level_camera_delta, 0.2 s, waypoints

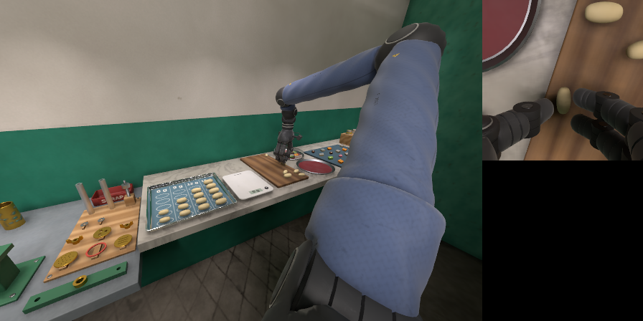R 249 351 868, -1 100 0, -73 0 -68, 19, tips 0 -21 177, 15 20 178, -15 20 178. Base. Head -56 22. Camera 406, 0 38 92, 100 0 0

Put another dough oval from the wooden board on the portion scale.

R500506499499500499499t500501500i500500500m500500500
